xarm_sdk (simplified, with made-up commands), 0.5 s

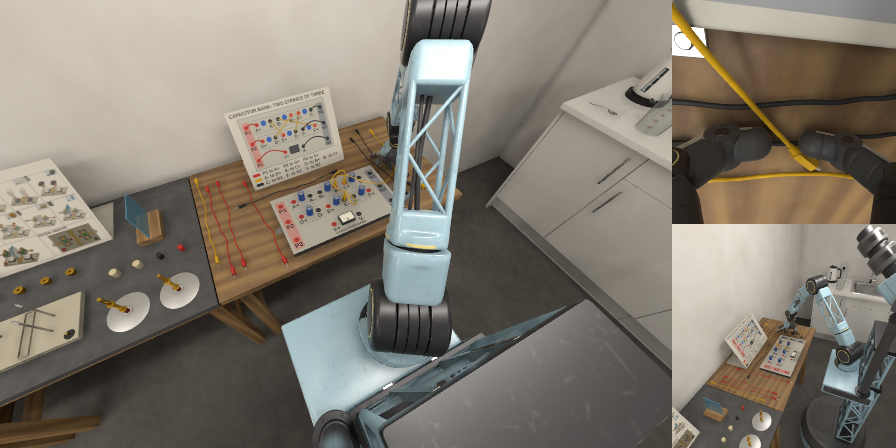R 626 -403 4, 8 -19 -98, 99 9 7, 21, tips 0 -22 156, 30 125 157, 0 22 160, -30 125 157. Base. Camera 4 174 790, 51 -24 -83, -43 -90 0
arm.set_servo_cartesian([626.2, -402.9, 4.2, 175.9, 11.2, 94.2])
arm.set_gripper_position(116)
arm.move_thumb(0.0, -22.0, 156.5)
arm.move_index(30.3, 124.8, 157.0)
arm.move_middle(0.0, 22.0, 159.6)
arm.move_ring(-30.3, 124.8, 156.7)
base.move(0.0, 0.0, 0.0)

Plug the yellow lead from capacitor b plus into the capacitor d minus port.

arm.set_servo_cartesian([625.1, -404.8, -0.3, 175.6, 11.3, 94.3])
arm.set_gripper_position(47)
arm.move_thumb(0.0, -18.9, 157.8)
arm.move_index(30.3, 125.0, 156.8)
arm.move_middle(0.0, 12.9, 159.9)
arm.move_ring(-30.3, 124.9, 156.5)
